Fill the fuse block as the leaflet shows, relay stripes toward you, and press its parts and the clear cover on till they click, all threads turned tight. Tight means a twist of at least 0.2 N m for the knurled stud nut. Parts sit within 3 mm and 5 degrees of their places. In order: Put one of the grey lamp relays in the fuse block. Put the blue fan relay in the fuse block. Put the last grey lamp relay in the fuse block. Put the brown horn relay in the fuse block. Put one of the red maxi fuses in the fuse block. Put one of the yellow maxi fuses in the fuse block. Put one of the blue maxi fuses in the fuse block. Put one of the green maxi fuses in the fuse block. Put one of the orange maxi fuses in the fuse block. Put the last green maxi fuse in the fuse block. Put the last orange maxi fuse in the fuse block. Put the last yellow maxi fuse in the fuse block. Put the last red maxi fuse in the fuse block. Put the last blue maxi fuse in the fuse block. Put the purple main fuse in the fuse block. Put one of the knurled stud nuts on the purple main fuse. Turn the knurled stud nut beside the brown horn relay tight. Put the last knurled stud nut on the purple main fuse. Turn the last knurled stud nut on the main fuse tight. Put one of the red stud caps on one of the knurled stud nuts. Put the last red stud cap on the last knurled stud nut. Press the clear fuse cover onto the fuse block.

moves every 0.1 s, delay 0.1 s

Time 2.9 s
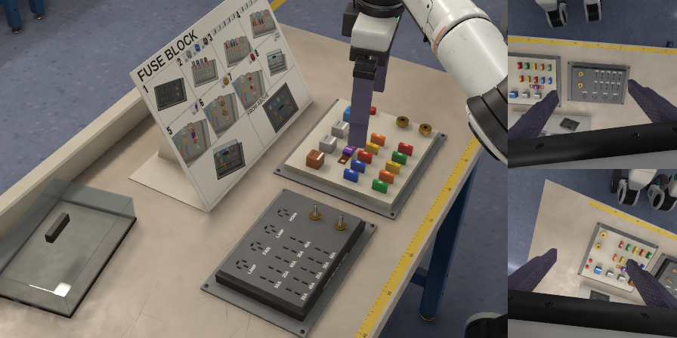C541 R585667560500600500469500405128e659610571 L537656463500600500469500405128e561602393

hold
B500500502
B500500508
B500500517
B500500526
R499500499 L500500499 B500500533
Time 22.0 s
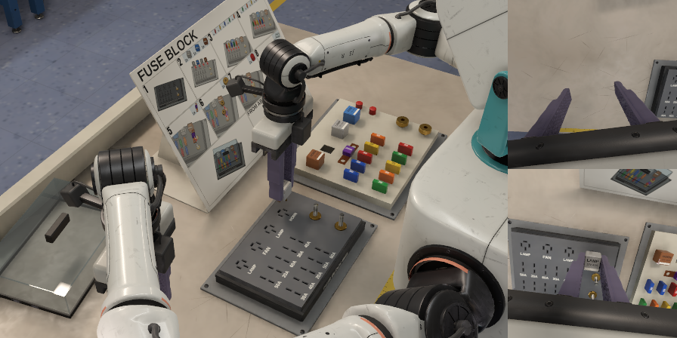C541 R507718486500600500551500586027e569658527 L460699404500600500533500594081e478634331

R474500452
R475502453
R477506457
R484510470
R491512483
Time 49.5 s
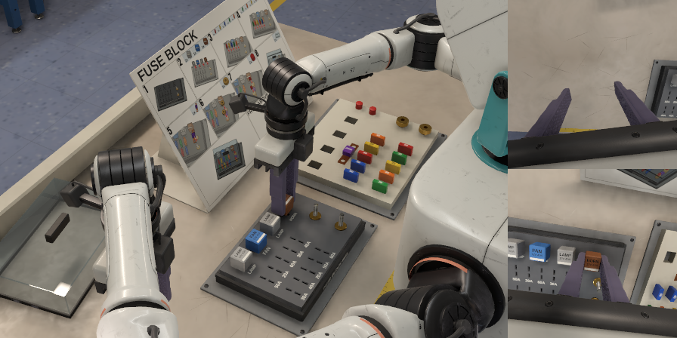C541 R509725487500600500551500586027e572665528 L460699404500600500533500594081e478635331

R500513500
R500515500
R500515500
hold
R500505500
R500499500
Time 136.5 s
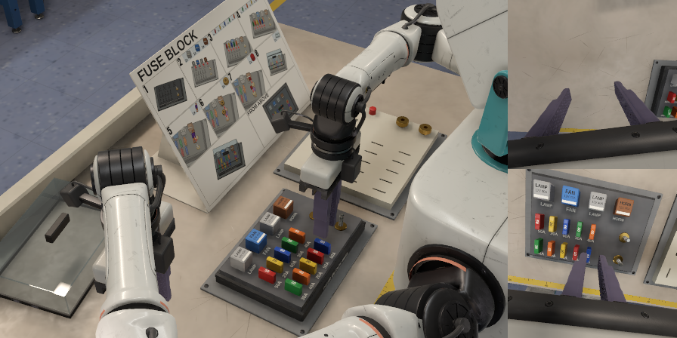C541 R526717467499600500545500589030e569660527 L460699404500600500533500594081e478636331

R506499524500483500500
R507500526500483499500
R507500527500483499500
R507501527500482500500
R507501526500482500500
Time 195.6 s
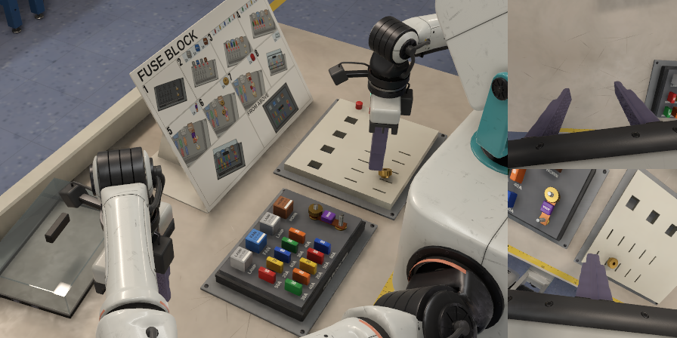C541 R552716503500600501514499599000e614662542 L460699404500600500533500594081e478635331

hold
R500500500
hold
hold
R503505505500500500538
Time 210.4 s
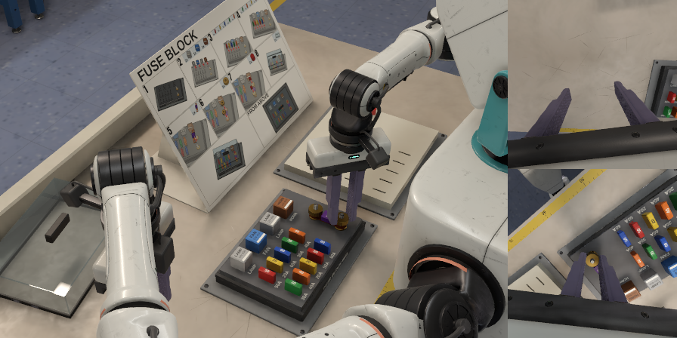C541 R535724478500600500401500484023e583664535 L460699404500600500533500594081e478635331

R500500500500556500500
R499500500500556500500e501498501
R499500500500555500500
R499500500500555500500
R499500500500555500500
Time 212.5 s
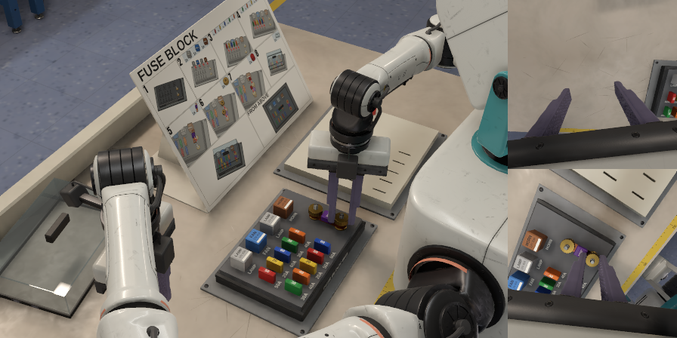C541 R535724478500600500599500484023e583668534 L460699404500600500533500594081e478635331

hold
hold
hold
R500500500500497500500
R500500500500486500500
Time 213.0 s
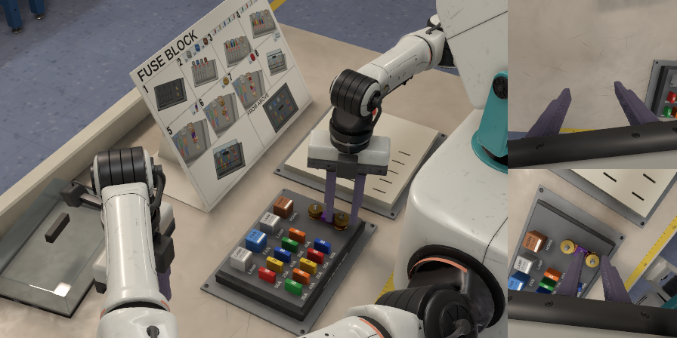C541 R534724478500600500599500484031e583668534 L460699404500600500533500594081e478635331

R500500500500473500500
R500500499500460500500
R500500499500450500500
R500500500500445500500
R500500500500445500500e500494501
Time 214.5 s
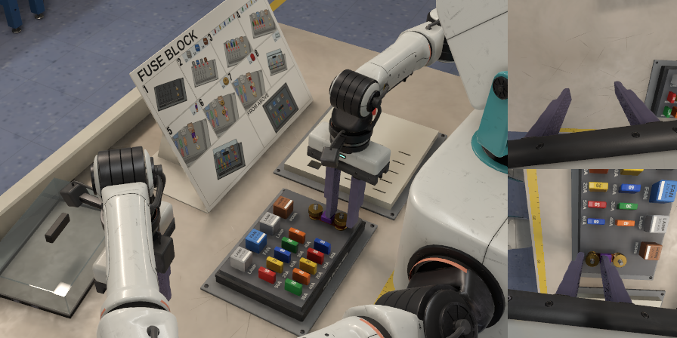C541 R535724478500600500413500550031e583665535 L460699404500600500533500594081e478635331

R500500501500445500500
R500500500500445500500
R500500500500445500500e501496501
R500500500500444500500
R500500500500445500500
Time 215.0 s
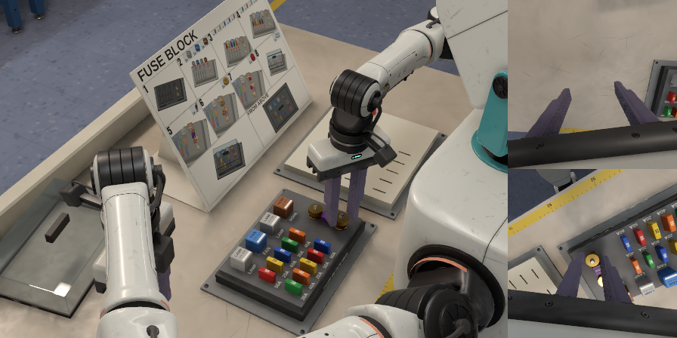C541 R535724478500600500413500450031e583664535 L460699404500600500533500594081e478635331

R500500500500445500500
R500499500500445500500
R500499500500445500500
R500500500500445500500
R500500500500446500500
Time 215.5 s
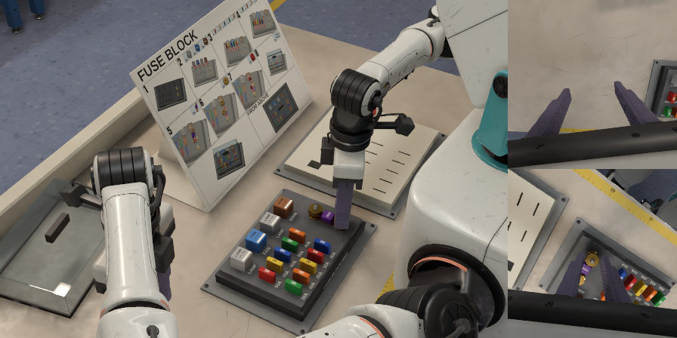C541 R534724478500600500500500400031e583663535 L460699404500600500533500594081e478635331

R500500500500455500500
R500500500500466500500
R500500500500481500500
hold
R500500500500499500500
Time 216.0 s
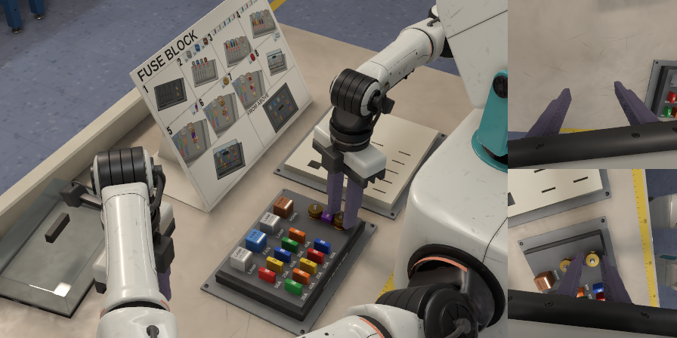C541 R535724478500600500559500419031e583663535 L460699404500600500533500594081e478635331

R500500500500500500469
hold
hold
hold
hold
hold
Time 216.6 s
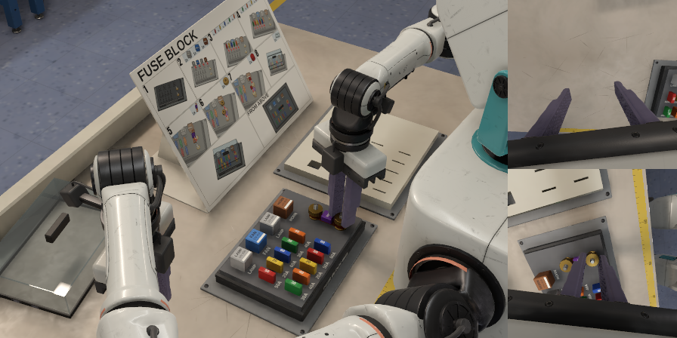C541 R535724478500600500559500419023e583663535 L460699404500600500533500594081e478635331

R500500500500502500500
R500500500501513500500
R500500500501527500500
R500500500500541500500
R500500500500550500500e501498501
R500500500500554500500
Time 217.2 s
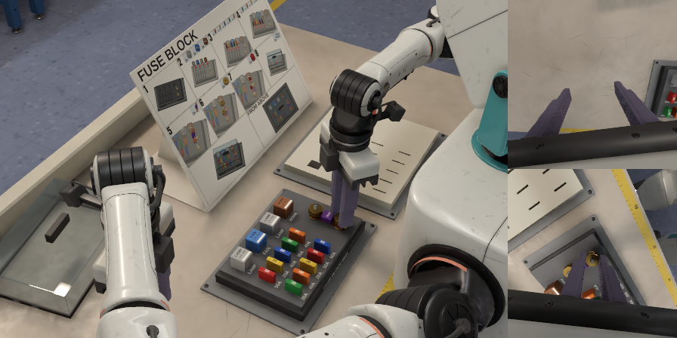C541 R535724478500600500524500403023e583664535 L460699404500600500533500594081e478635331

R500500500500555500500
R500500500500555500500
R500500500500555500500
R500500500500556500500
R500500500500556500500
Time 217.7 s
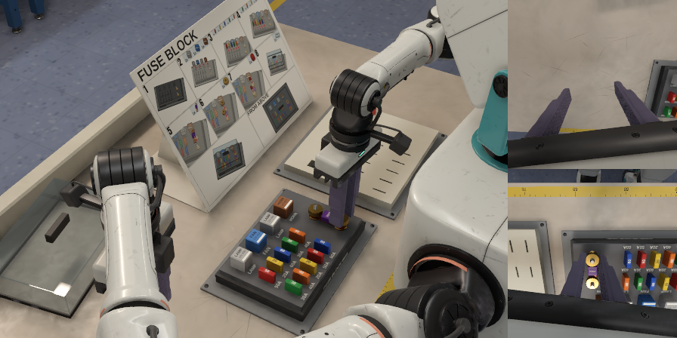C541 R535724478500600500429500429023e583664535 L460699404500600500533500594081e478635331

R500500500500555500500e501499501
R500500500500555500500
R500500500500555500500
R500500500500555500500
R500500500500555500500
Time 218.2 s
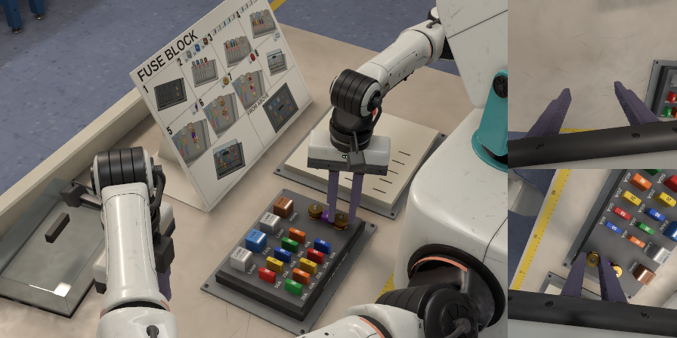C541 R535724478500600500403500526023e583664535 L460699404500600500533500594081e478635331

R500500500500555500500
R500500500500555500500
R499500500500555500500e499499500
R499500500500555500500
R499500500500555500500
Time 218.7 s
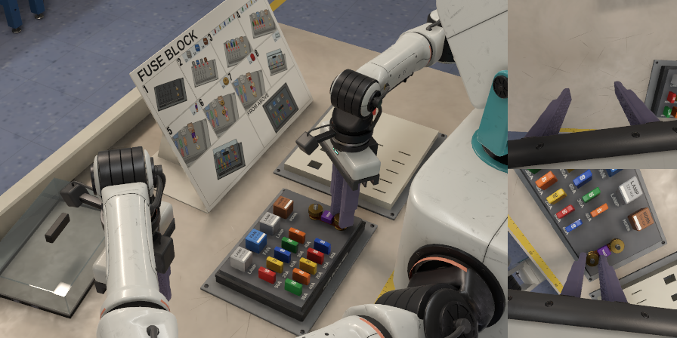C541 R535724478500600500474500597023e583665535 L460699404500600500533500594081e478635331

R500500500500555500500
R499500500500556500500
R499500500500556500500
R499500500500555500500
R499500500500555500500
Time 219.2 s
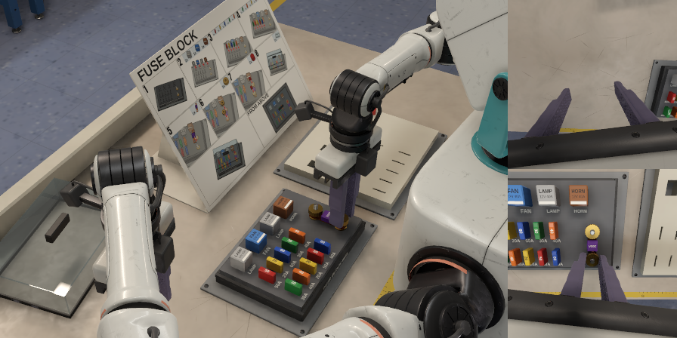C541 R535724478500600500571500571023e583666535 L460699404500600500533500594081e478635331

R500500500500554500500
R500500500500545500500
R500500500500534500500
R500500500500519500500
R500500500500507500500
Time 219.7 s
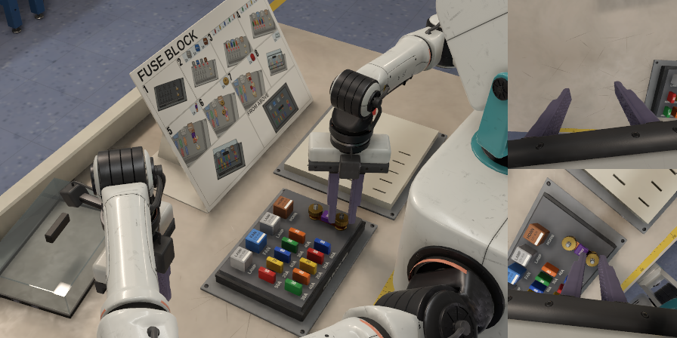C541 R535724478500600500600500490023e583668534 L460699404500600500533500594081e478635331

hold
hold
R500500500500499500510
R500500500500499500508e500497500
R500500500500500500500e500497500
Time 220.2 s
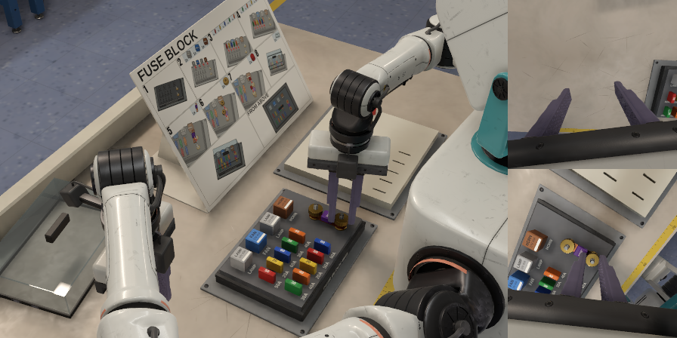C541 R535724478500600500599500485025e583668534 L460699404500600500533500594081e478635331

Re500499500
R500501500500498500500
R500500500500487500500
R500500500500473500500
R500500500500459500500
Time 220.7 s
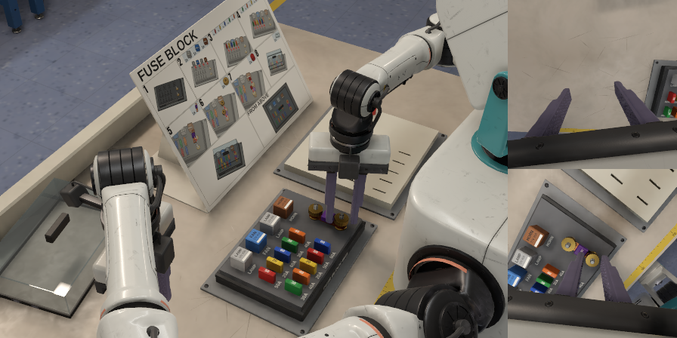C541 R535724478500600500600500498031e583667534 L460699404500600500533500594081e478635331

R500500500500450500500
R500500500500446500500
R500500500500445500500
R500500500500445500500
R500500500500445500500
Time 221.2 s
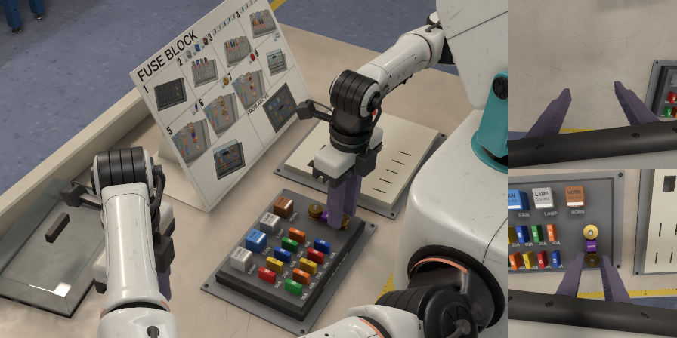C541 R535724478500600500559500581031e583667534 L460699404500600500533500594081e478635331

R500500500500444500500
R500499500500444500500
R500499500499445500500e501494501
R500500500499445500500
R499500501500445500500
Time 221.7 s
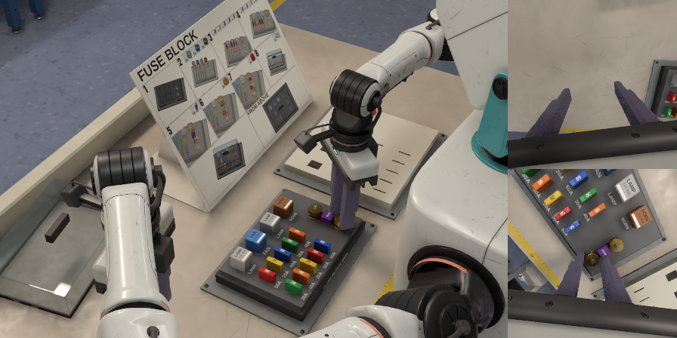C541 R535724478500600500459500591031e583665535 L460699404500600500533500594081e478635331

R500500500500445500500
R500500500500445500500
R500500500500445500500
R500500500500445500500
R500500500500445500500
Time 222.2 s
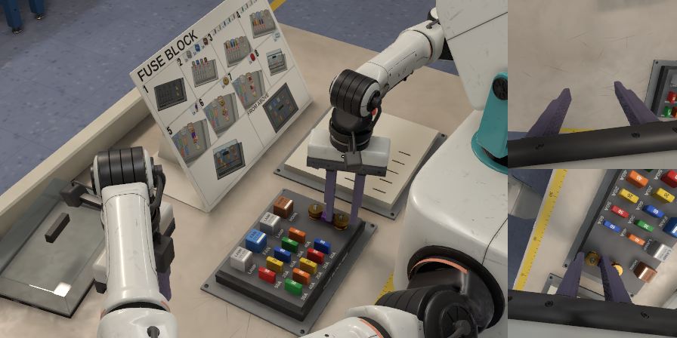C541 R534724478500600500401500510031e583664535 L460699404500600500533500594081e478635331

R500500500500445500500
R500500500500445500500
R500500500500445500500
R500500500500445500500
R500500500500445500500e500496500
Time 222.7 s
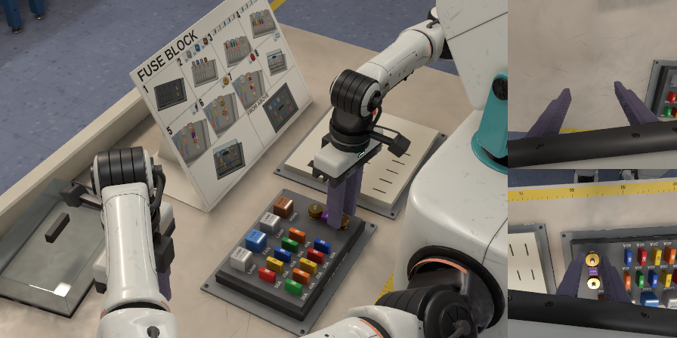C541 R534724478500600500441500419031e583664535 L460699404500600500533500594081e478635331

R500499500500445500500
R500499500500445500500
R500500500500447500500
R500500500500455500500
R500500500500465500500
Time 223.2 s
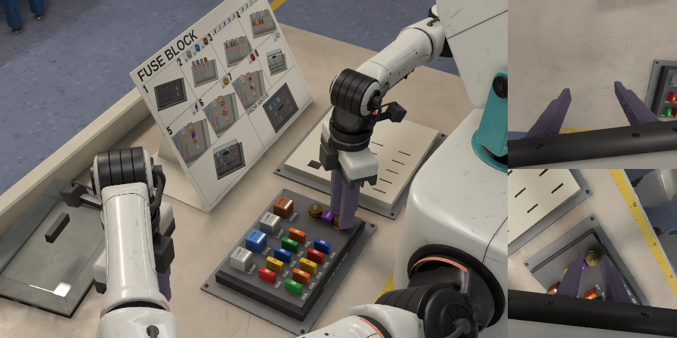C541 R534724478500600500537500407031e583663535 L460699404500600500533500594081e478635331

R500500500500481500500
R500500500500494500500
hold
R500500500500500500469
hold
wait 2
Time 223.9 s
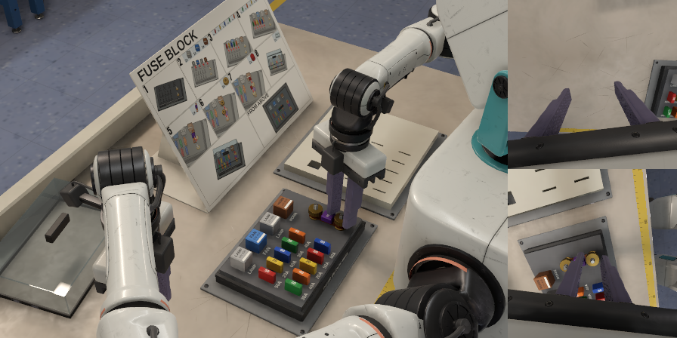C541 R534724478500600500559500419031e583663535 L460699404500600500533500594081e478635331

hold
hold
R500500500501503500500
R500500500501514500500
R500500500500527500500
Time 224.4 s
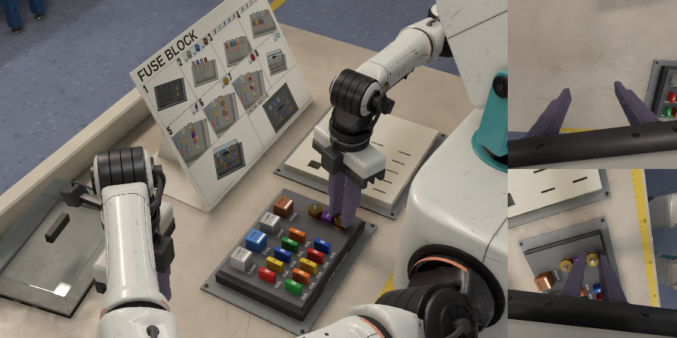C541 R534724478500600500555500417023e583663535 L460699404500600500533500594081e478635331

R500500500500540500500
R500500500500550500500
R500500500500554500500e500499500
R500500500500555500500
R500500500500555500500
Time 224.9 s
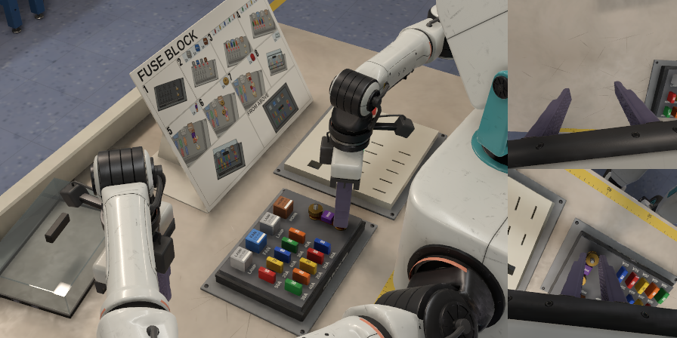C541 R534724478500600500464500407023e583663535 L460699404500600500533500594081e478635331

R500500500500555500500
R500500500500555500500
R500500500500555500500
R500500500500555500500
R500500500500555500500e500499500
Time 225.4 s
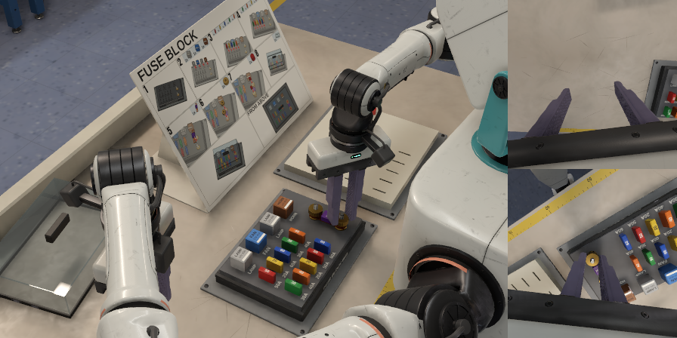C541 R535724478500600500403500474023e583664535 L460699404500600500533500594081e478635331

R500500500500556500500
R500500500500556500500
R500500500500555500500
R499500500500555500500
R499500500500555500500
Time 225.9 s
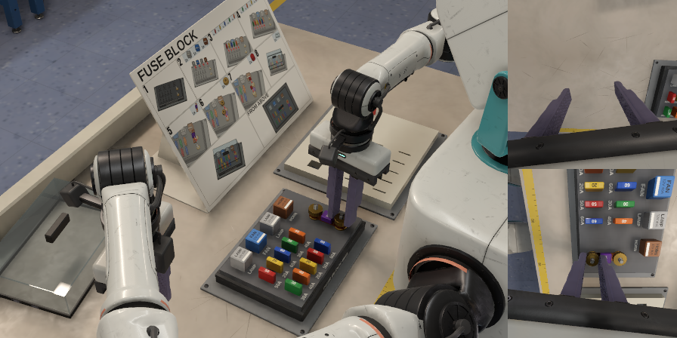C541 R535724478500600500429500571023e583665535 L460699404500600500533500594081e478635331

R499500500500555500500
R499500500500555500500e499498500
R499500500500555500500
R499500500500555500500
R499500500500555500500
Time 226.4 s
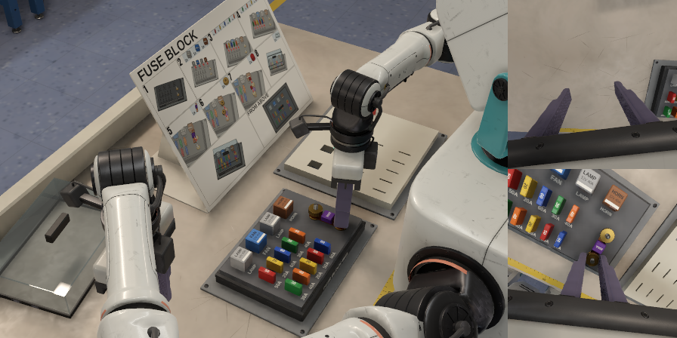C541 R535724478500600500525500597023e583665535 L460699404500600500533500594081e478635331

R499500500500556500500
R499500500500556500500
R499500500500555500500
R499500501500553500500
R499500501500545500500
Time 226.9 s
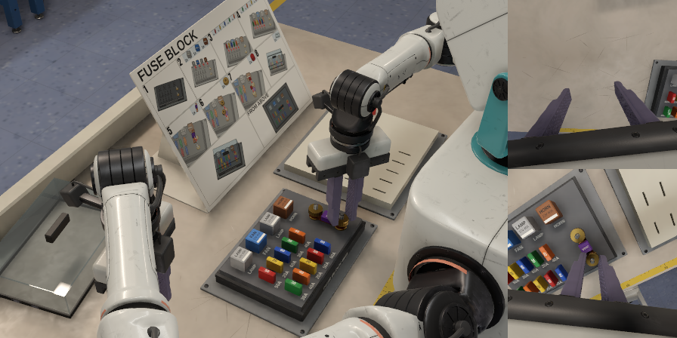C541 R535724478500600500596500527023e583667534 L460699404500600500533500594081e478635331

R500500501500535500500
R500500501500520500500
hold
hold
R500500501500500500510
